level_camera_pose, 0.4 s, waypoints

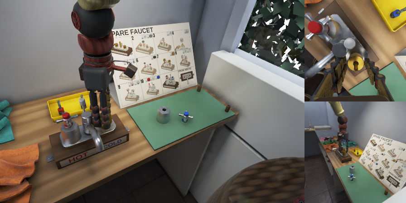R -111 387 404, 0 100 1, 7 -1 100, 46. Camera 1350, 5 62 78, 100 -9 0
R472597351500600501507499600046

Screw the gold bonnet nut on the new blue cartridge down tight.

R472597351500600501441499581046
